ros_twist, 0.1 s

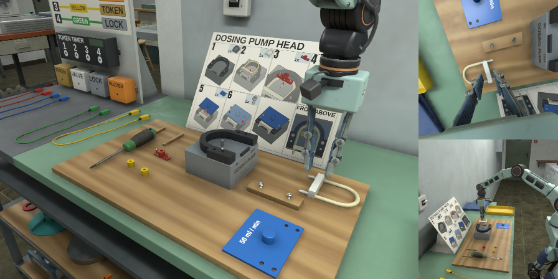R 614 -259 878, 0 0 -100, -3 100 0, 29. Base. Camera 65 -375 1191, 73 51 -45, 57 -82 0

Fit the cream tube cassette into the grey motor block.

twist: {linear: {x: -0.002, y: -0.008, z: -0.051}, angular: {x: 0.00, y: 0.00, z: 0.00}}
gripper: {position: 0.029}
cmd_vel: {linear: {x: 0.000, y: 0.000}, angular: {z: 0.00}}
